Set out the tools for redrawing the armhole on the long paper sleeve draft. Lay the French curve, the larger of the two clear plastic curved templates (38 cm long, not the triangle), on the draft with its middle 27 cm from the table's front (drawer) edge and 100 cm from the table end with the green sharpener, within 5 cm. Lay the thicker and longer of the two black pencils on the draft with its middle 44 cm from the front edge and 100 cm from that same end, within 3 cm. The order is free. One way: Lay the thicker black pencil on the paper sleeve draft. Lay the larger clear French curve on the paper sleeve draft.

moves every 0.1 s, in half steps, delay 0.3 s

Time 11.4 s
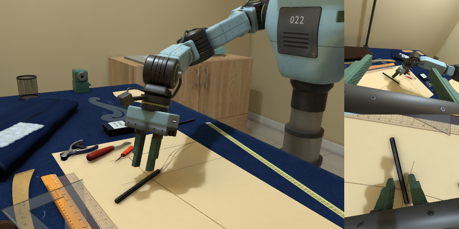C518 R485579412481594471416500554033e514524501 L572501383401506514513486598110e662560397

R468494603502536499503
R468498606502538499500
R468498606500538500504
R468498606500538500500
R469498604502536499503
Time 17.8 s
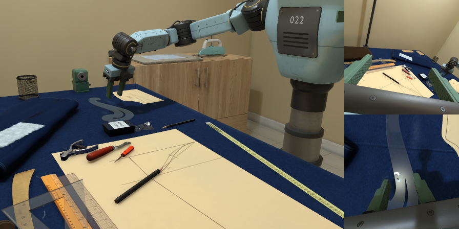C518 R444577550474594522565500576044e512519589 L572501383401506514513486598110e662560397

hold
hold
R500506500
R500518503
R498534507
R497548508
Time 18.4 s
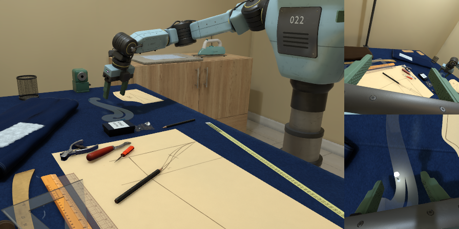C518 R443578550473594522565500576072e512520589 L572501383401506514513486598110e662560397

R495550507
R497542503
R497528503
R498516501
R500508500
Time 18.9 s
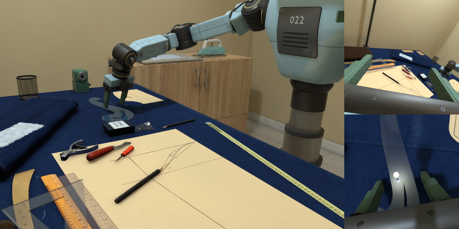C518 R443589552474594522566500576072e512523587 L572501383401506514513486598110e662560397

hold
hold
R500508500500498500474
hold
hold
hold
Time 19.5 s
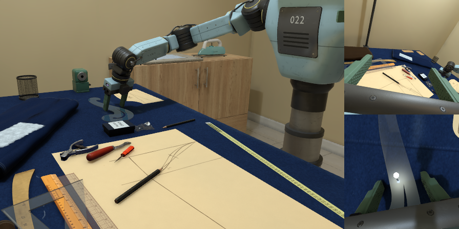C518 R442590552473594523565500576072e512524587 L572501383401506514513486598110e662560397

R500508500499500498496
hold
R500506500
R500502500
R502492499
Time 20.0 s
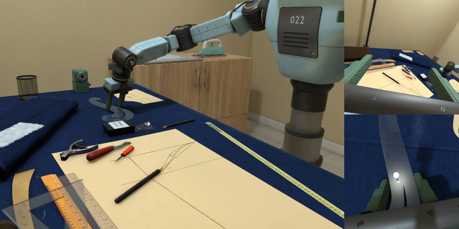C518 R442590552474594522565500576048e512524587 L572501383401506514513486598110e662560397

R502476496
R505460493
R508450488
R508452488
R506466489
R505480493
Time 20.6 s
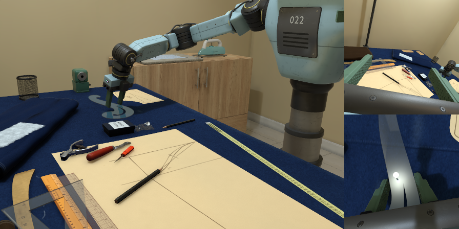C518 R443584551474594522565500576048e512521588 L572501383401506514513486598110e662560397

hold
hold
hold
R506496489
R514490477
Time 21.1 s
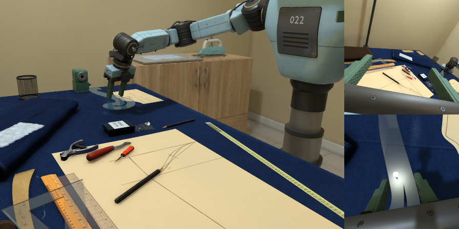C518 R445578549474594522565500576048e512520589 L572501383401506514513486598110e662560397

R525484459500498500500
R538482443
R549482425500498500500
R555486414
R558492409502498499500
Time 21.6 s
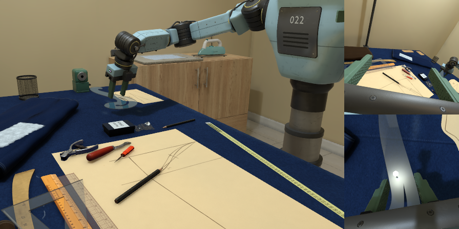C518 R449575543474594522565500576048e511521587 L572501383401506514513486598110e662560397

R560498410502496499500
R561500409
R558500409500498500500e481518442
R560500408500496500500e476500436
R560500408e473486433
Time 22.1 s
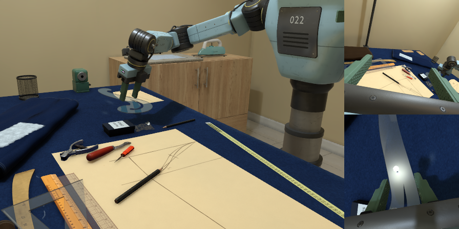C518 R465573519473594522563500578048e507527575 L572501383401506514513486598110e662560397

R560500408499498498500e472476429
R558500409499496498500e474470425
R560500408e477466416
R561500409500498500500e483464411
R561498409500496500500e490466407
